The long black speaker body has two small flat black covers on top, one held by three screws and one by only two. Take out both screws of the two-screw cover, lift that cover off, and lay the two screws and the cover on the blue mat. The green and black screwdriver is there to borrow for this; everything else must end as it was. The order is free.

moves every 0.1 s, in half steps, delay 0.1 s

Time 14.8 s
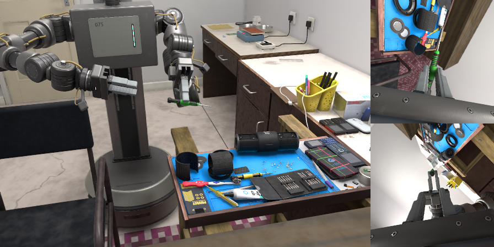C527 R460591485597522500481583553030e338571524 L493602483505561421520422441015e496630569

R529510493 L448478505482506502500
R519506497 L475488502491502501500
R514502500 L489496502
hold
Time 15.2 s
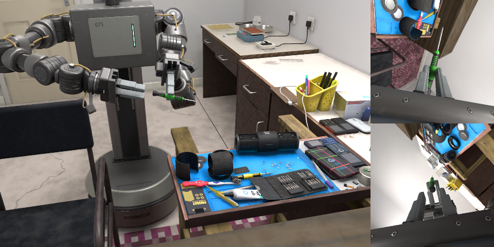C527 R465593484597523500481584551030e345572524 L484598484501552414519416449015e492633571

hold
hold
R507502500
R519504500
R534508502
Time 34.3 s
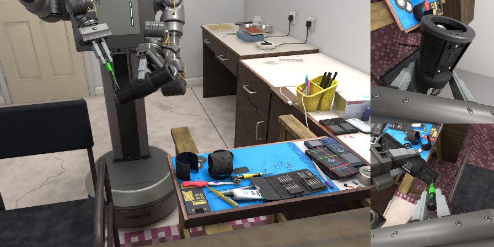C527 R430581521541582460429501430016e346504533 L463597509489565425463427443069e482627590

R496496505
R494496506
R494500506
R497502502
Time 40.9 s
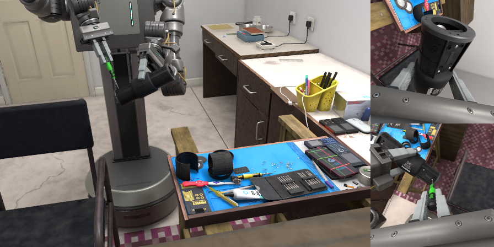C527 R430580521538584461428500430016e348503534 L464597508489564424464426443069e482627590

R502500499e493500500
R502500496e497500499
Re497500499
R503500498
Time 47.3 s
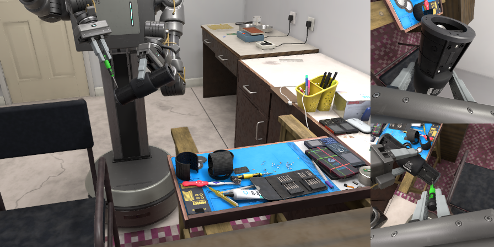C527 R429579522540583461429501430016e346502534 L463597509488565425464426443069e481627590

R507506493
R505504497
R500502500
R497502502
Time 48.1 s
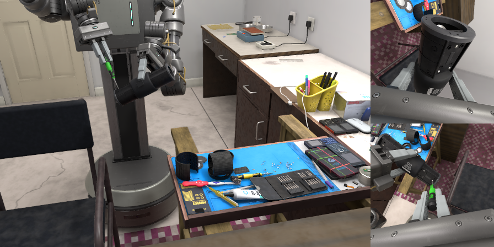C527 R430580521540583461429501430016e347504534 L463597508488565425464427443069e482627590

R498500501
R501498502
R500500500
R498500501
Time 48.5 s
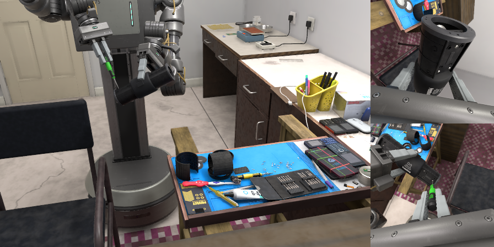C527 R430580521540583461429501430016e347504534 L463597509488565425464426443069e481627590

R500502500
R500502500
R502502499
hold
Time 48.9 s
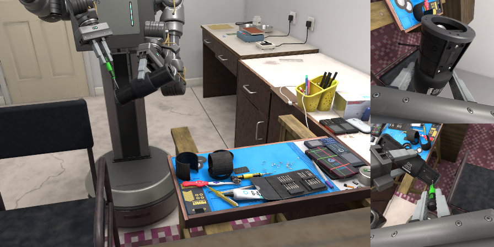C527 R430581521540583461429501430016e347504533 L463597509488565425464427443069e482627590

hold
hold
hold
R498502501499500498500
R498504501498500497500
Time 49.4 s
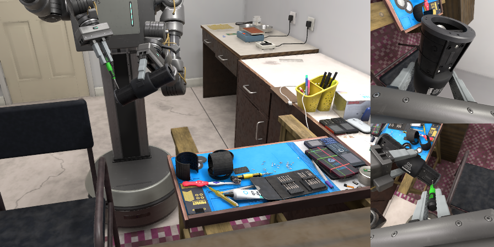C527 R431581521540583461429501430016e347504533 L463597508489565424463427443069e482627590

R498504501496500498500
R498504501496500498500
hold
hold
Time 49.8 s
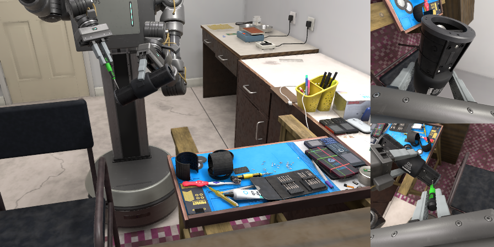C527 R430581521542581459429501430016e346505533 L464597508489565424463427443069e482627590

hold
R501502502481462519500e497496502
R501504502463422535500
R501504502452400547500e494498502
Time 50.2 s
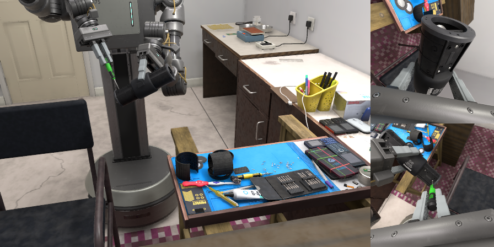C527 R430581521542581459440491420016e346505533 L464597508489565424463427443069e482627590

R501502502451396550500
R502502503451396550500
R502502503451398550500e499492503
R499504503453398549500
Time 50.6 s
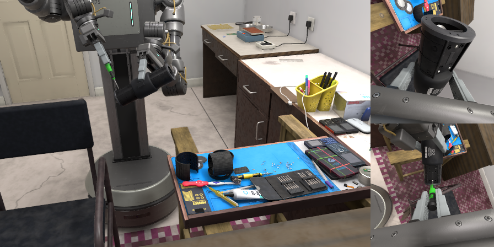C527 R430581522543582462512453412016e345504533 L464597508489565424463427443069e483627590

R499504503451396550500
R499504503451396550500e505490504
R498504501453398549500
R498504501451396550500
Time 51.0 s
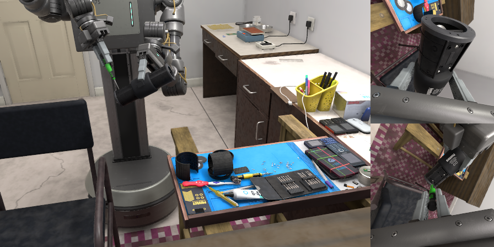C527 R430582522541583464575446462016e346502534 L464597508489565424463427443069e483627590

R498504501451396550500e509486506
R498504501451396550500
R497502499451396550500
R497502499451396550500
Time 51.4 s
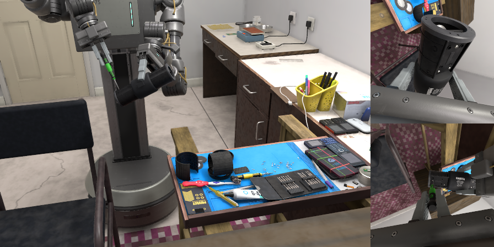C527 R430582522539584463589475537016e347500536 L464597508489565424463427443069e483627590

R497502499451398550500e512486507
R497504499451398550500
R499502498451396550500
R499502498451398550500e512486507
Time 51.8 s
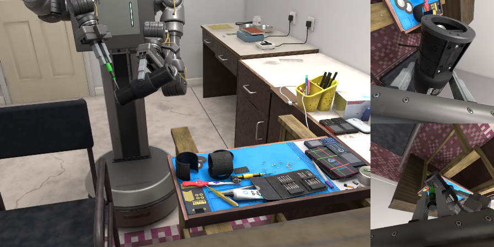C527 R429582522537584461545520587016e349497537 L464597508489565424463427443069e483627590

R499500498451396550500
R499500498451398550500
R501502497452396552500
R501502497451396550500e506492506
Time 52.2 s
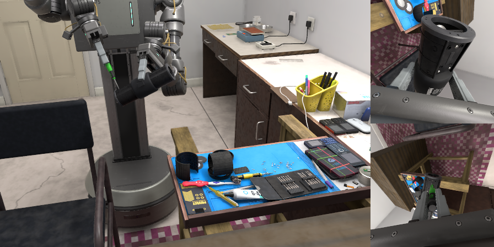C527 R429582521537583459471553580016e350495538 L464597508489565424463427443069e482627590

R501500497451398550500
R502500499450396551500
R503500501450398551500
R503502501451398550500
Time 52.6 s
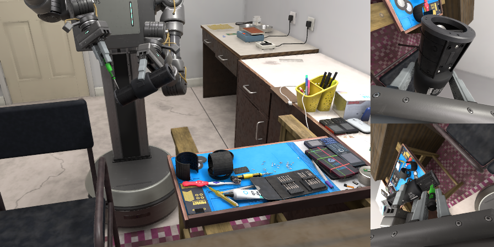C527 R430581521539582458416550519016e350494539 L464597508489564424463427443069e483627590

R503502501454404546500e497498502
R500502500470436531500
R500500500486470516500
hold
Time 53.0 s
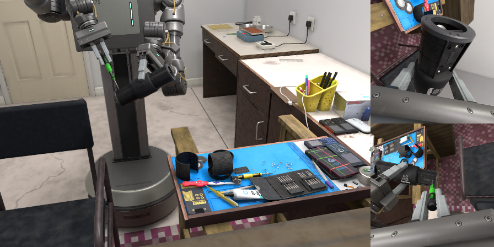C527 R430581521541581458411525461016e350493539 L464597508489565424463427443069e483627590

hold
hold
R498496504
R494490506502508496500
R493490507519540481500
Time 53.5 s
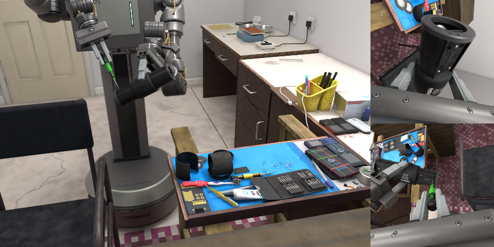C527 R430581521541581458412524460016e349493540 L464597508489564424463427443069e482627590

R493492504537574465500
R496498500545594455500e504496502
R497500499548600453500
R498500501549604450500
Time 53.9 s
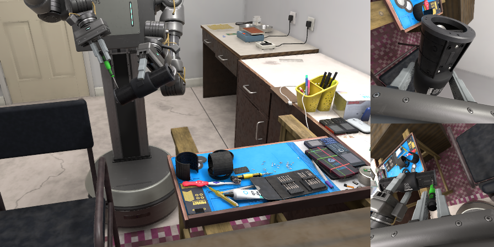C527 R429580522539582458411545504016e349492540 L463597509488564424464426443069e481627590

R499500503549604450500
R498502504547602451500e503502498
R499502503548600453500
R499500503548600453500
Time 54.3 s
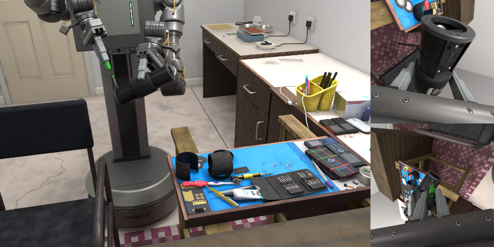C527 R428580522537583458457555571016e350493540 L463597509488565425464426443069e481627590

R499500503548602453500
R499500503547602451500e493506497
R500500504549604450500
R502498503549602450500
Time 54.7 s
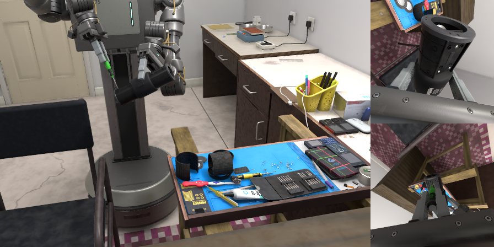C527 R428580523536585461530529591016e349495539 L463597509488565425464426443069e481627590

R502498503550602452500
R501500502550602452500e491510494
R501500502550604452500
R504498502547604451500
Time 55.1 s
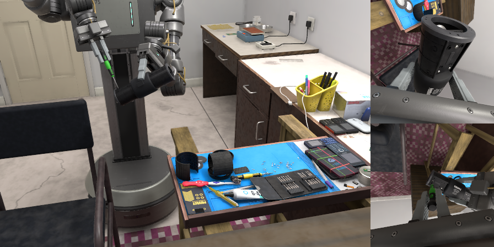C527 R429580523538585464584484551016e347497537 L463597509488565425464426443069e481627590

R504498502547602451500
R503498501548602453500e492510495
R502498499550602452500
R502498499548602453500
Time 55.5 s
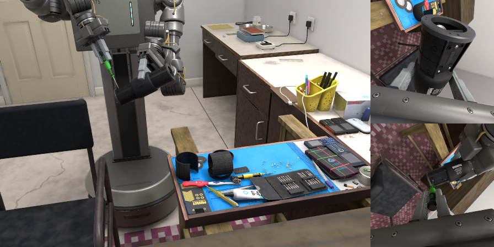C527 R429580523541584464583449477016e345499536 L463597509488565425464426443069e481627590

R500498500547602451500e495506496
R502498499549602450500
R502500499549602450500
R501500497550602452500e503504498
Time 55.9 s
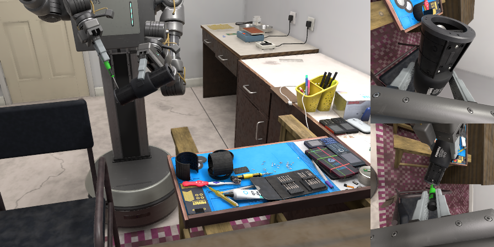C527 R429580523543582462526449418016e344501535 L463597509488564425464426443069e481627590

R499500498548602453500
R499498498548602453500
R498500501545596455500
R499498498530564469500e504498502
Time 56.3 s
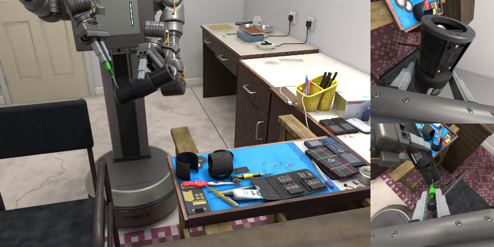C527 R429580522542581460453482414016e345502535 L463597509488565425464426443069e481627590

R500498500513528487500
R500498500502506496500
hold
hold
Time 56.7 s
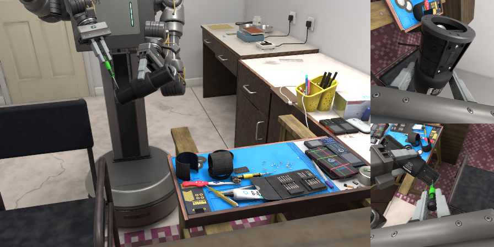C527 R429580522542581459429501430016e346501535 L463597509488565425464426443069e481627590

R502502499
R503504498
R502504499
R498502501
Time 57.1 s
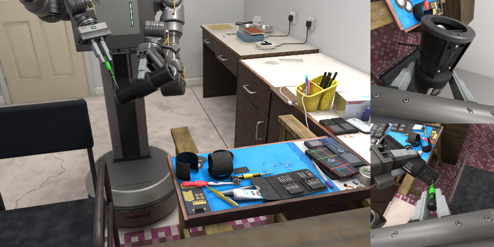C527 R430580522542581459429501430016e346502535 L463597509488565425464426443069e481627590

R499500503
R501500502
hold
R498500501
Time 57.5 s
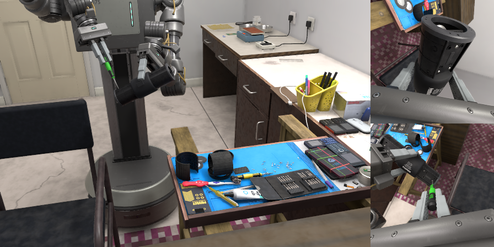C527 R430580522542581459429501430016e346502534 L463597509488565425464426443069e481627590

R499500503
R501498502
R501500502
R498500501
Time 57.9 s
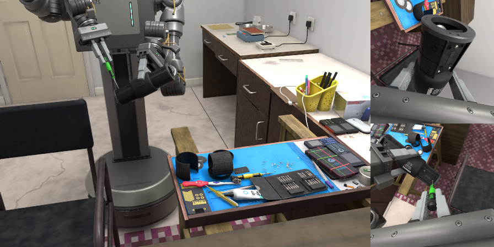C527 R430581522542581459429501430016e346502534 L463597509488565425464426443069e481627590

R500502500502500499500
R502502499
R502502499
hold
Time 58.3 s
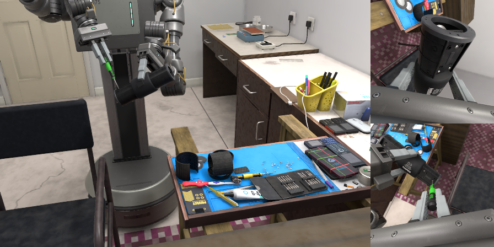C527 R430581522542581459429501430016e346503534 L463597509488565425464427443069e481627590

hold
hold
hold
R501502502481462519500
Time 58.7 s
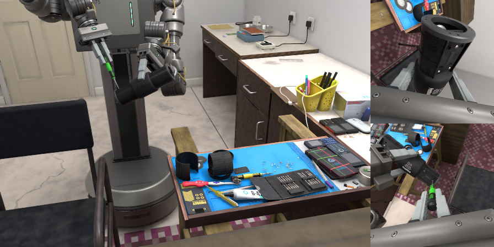C527 R430581521542581459429501430016e346503534 L464597509489565425463427443069e482627590

R503502501464422537500
R504504502454400546500e496498500
R501504502452398547500
R500504504450398548500
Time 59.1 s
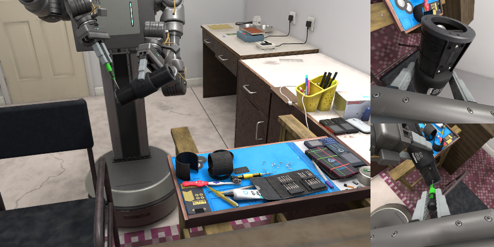C527 R430581522543581461474470408016e345503534 L464597508489565425463427443069e482627590

R502504503453398549500
R501504502453398549500e503494505
R499504503451396550500
R499502503450398548500
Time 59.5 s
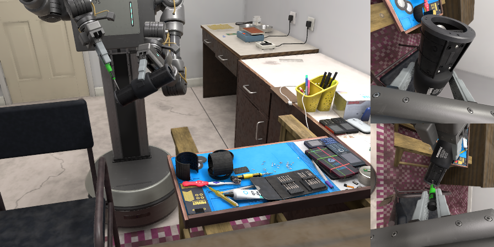C527 R430582522542583463548445432016e345502535 L464597508489565425463427443069e483627590

R498502504453398549500
R498504501453398549500e510488505
R498504501451396550500
R498504501451398550500
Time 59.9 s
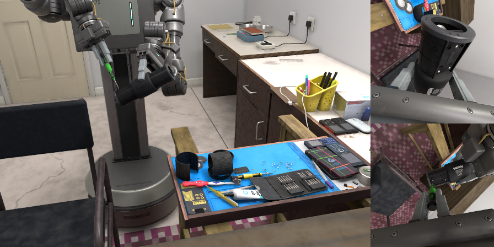C527 R430582522540584464590457500016e346500536 L464597508489565424463427443069e482627590

R498504501451396550500
R497504499451396550500e513486509
R497502499453398549500
R497502499451398550500
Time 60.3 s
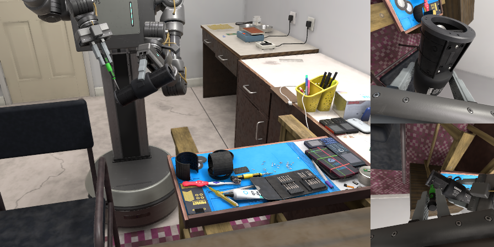C527 R429582522538584462573497568016e348497537 L464597508489565424463427443069e483627590

R499502498452396552500
R499502498452396552500e514488507
R499502498451398550500
R499502498451398550500
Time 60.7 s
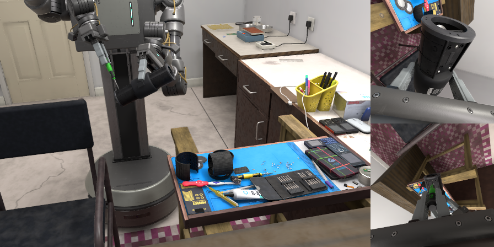C527 R429582522537584460508540591016e350495539 L464597508489565424463427443069e483627590

R501500497451396550500e506492506
R501500497451398550500
R502500499451398550500
R503502501451398550500
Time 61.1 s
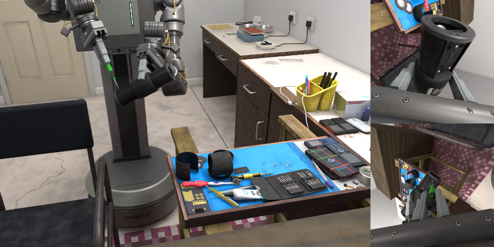C527 R429581521538582458437557554016e351493540 L464597508489565424463427443069e483627590

R503500501451398550500e499496503
R503500501451396550500
R503500501455404545500
R503502501470436531500
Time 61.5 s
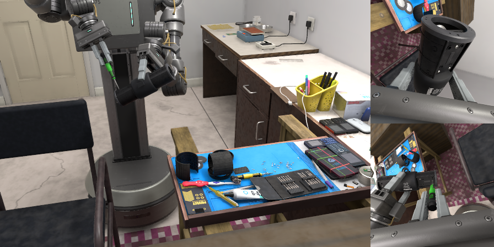C527 R430581521540581458408535481016e350492540 L464597508489565424463427443069e482627590

hold
hold
hold
R500502500
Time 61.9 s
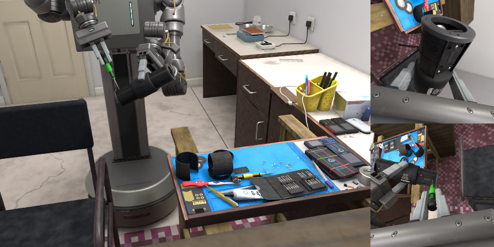C527 R430581521541581458411524460016e350493540 L464597508489565424463427443069e483627590

R497498502
R494492506
R494488506511520491500e498486511
R493490504528558473500e501488509
